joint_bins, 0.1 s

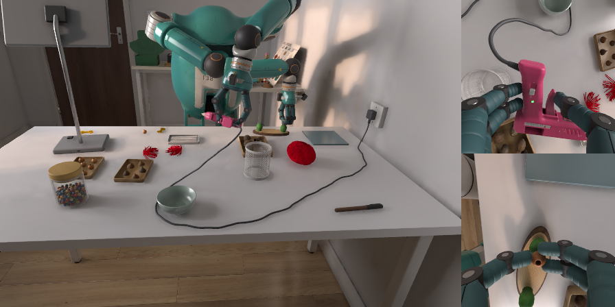R joints 90 -18 -64 55 57 -93 87, 323 263 49, 1 0 -100, 100 0 1, 8, tips 0 -15 130, 12 8 130, -12 11 130. L joints 128 25 -121 64 -42 49 -74, 601 -47 176, 13 -23 -96, -49 -86 14, 38, tips 0 28 146, 12 -27 146, -12 -27 147. Torso joints 441. Base. Camera 1394 -223 452, -88 21 -43, 21 98 3

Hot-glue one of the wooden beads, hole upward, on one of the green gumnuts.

128 128 128 128 128 128 128 0 128 128 128 128 128 128 128 128 128 128 128 128 128 128 128 128 46 128 128 128 128 128 128 128 128 128 128 128 128 128
